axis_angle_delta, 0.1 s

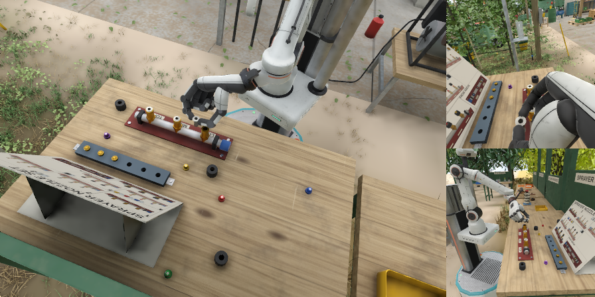R 576 -9 135, 69 5 -72, 8 -100 0, 6, tips 24 45 154, 25 83 157, 9 63 94, -14 59 84, -31 58 76. Camera 946 340 767, -47 -29 -83, -64 76 9

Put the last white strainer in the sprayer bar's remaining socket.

position: -2.3 1.1 -0.8; rotation: 0.19 0.63 0.75 1.2; gripper: 0.0; thumb: 0.0 0.2 -0.1; index: 0.0 -0.3 -0.1; middle: 0.0 0.0 0.0; ring: 0.0 0.0 0.0; little: 0.1 -0.1 0.0
